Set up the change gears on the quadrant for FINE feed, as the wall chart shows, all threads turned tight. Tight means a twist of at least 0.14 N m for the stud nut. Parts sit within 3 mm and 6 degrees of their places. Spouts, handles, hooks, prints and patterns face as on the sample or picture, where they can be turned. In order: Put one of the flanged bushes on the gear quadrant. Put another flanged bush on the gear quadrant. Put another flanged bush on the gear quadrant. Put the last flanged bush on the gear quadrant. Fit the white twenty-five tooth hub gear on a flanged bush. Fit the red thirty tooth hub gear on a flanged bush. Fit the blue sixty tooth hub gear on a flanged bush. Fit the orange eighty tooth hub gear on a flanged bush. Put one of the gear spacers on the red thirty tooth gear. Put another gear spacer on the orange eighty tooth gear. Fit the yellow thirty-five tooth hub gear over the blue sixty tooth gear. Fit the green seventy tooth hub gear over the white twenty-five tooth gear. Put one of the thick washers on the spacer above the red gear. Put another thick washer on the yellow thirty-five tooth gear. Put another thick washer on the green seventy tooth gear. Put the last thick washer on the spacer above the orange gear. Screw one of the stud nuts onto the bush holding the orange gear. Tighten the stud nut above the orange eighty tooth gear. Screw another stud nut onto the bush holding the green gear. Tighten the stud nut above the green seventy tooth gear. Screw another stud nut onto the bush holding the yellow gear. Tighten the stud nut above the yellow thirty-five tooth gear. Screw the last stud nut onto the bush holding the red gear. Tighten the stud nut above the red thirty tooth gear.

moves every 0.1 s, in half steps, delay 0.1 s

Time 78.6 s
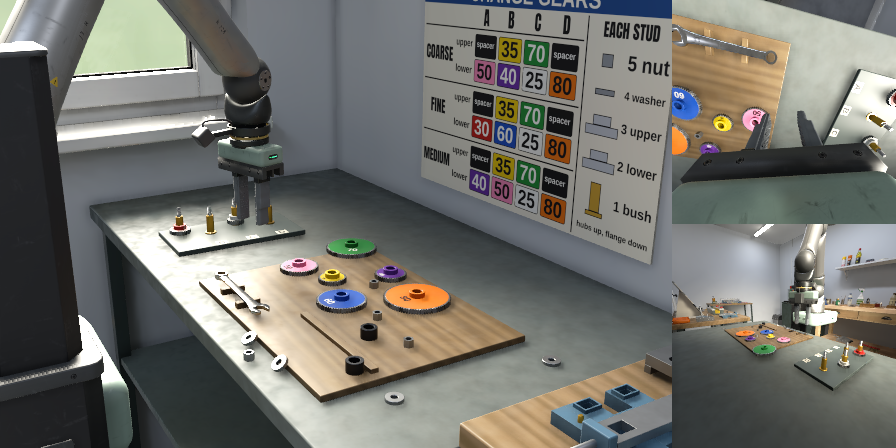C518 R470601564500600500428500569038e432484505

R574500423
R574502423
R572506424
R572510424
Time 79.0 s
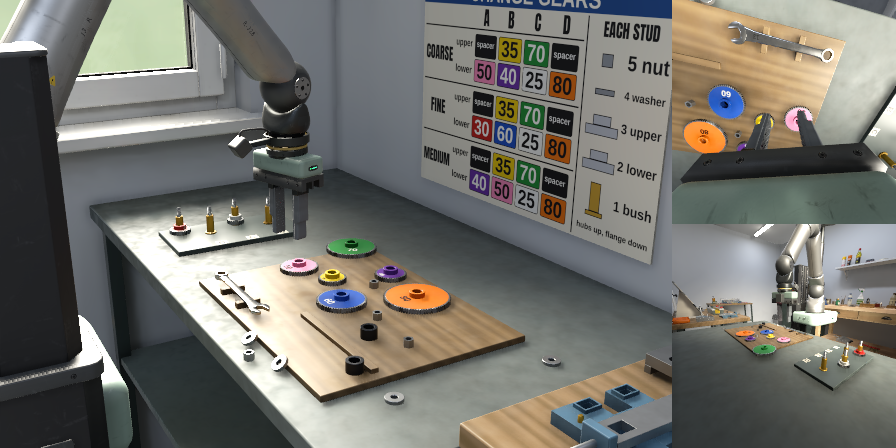C518 R486601547500600500428500569038e439483498

R572516424e541506469
R566528430e544512477
R555540442
R534540464
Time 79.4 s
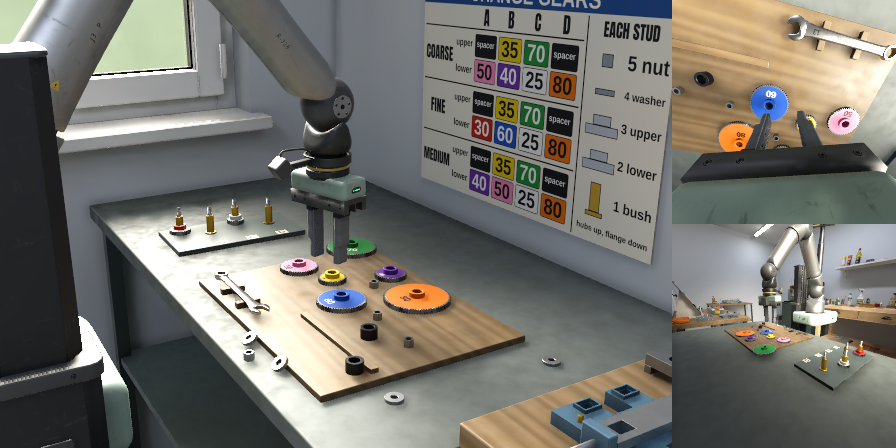C518 R501607531500600500428500569038e448486494

R514532483
R503518497
hold
R500500500
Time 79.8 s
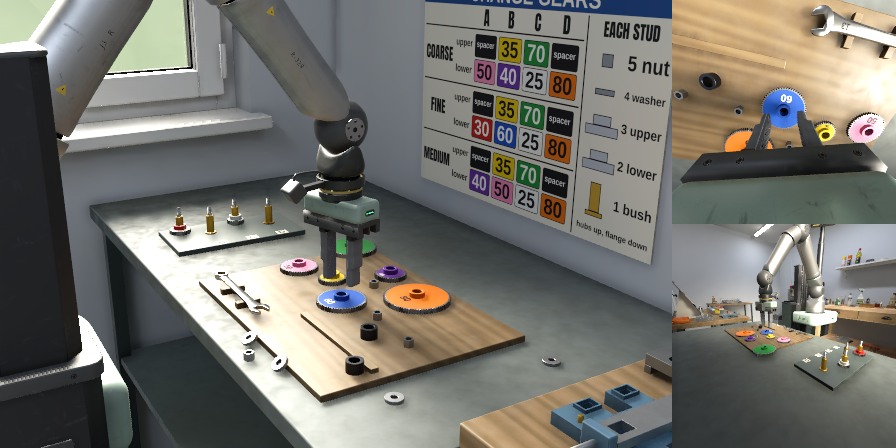C518 R503612529500600500428500569038e451488495

hold
R500502500
R500512500
R500522500
R500526500
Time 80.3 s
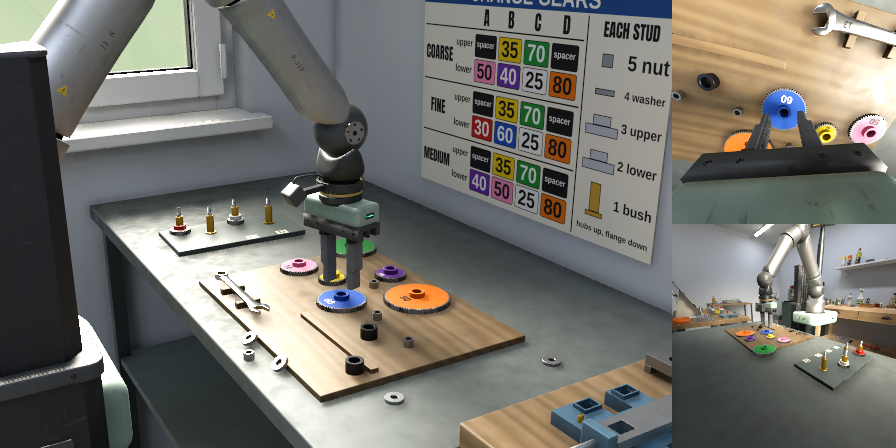C518 R503615529500600500428500569038e452489495

R500524500
R500518500
R500510500
R500504500
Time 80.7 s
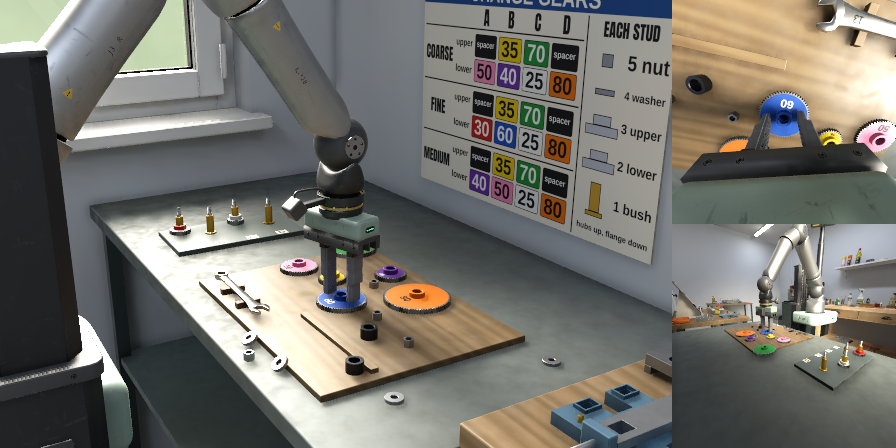C518 R503619529500600500428500569038e454491497

R500502500
R500500500500500500462
R500500500
hold
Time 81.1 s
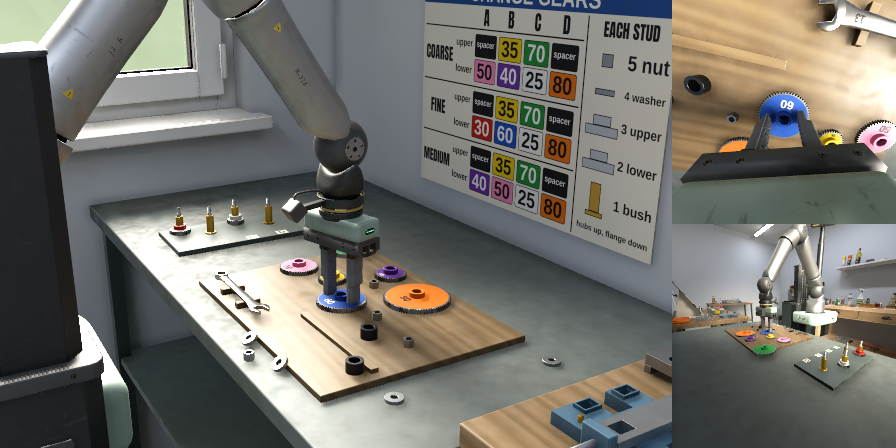C518 R503619529500600500428500569022e454491497

hold
R500498500
R500484500
R500466500
R493444509
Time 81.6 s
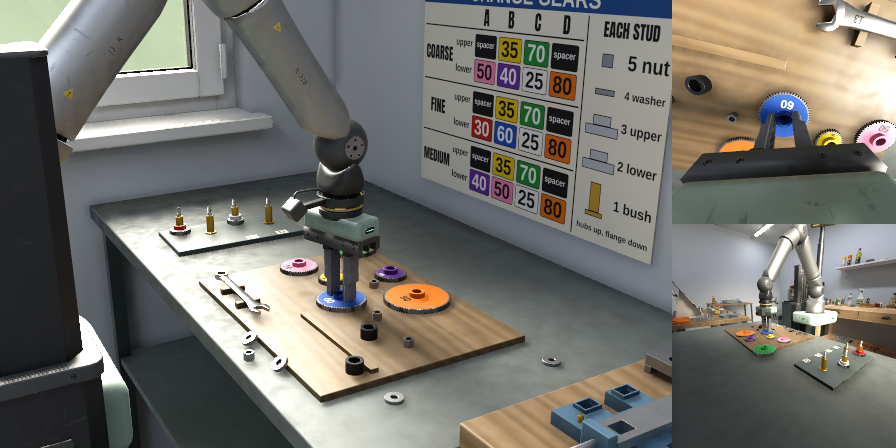C518 R503617529500600500428500569023e452489496

R483428522
R466434547
R447452570
R438472583
